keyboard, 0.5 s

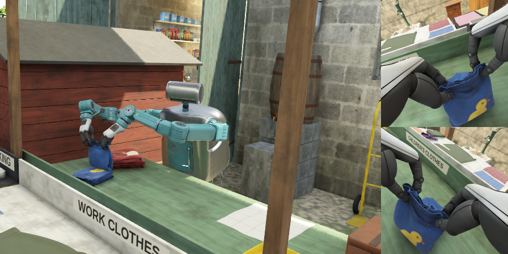R -493 544 2001, 38 92 -4, -29 8 -95, 4, tips 15 38 124, 17 57 125, 4 56 124. L -411 543 1962, -29 92 26, 52 -7 85, 4, tips 14 -39 123, 20 -58 124, 4 -58 124. Base. Camera 718, 1 20 98, 100 -6 0

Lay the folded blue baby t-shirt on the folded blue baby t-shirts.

R> a12 f15 s24 i1 e1 l1 x4 L> a13 f15 s25 i1 e1 x4 index 0 1 0
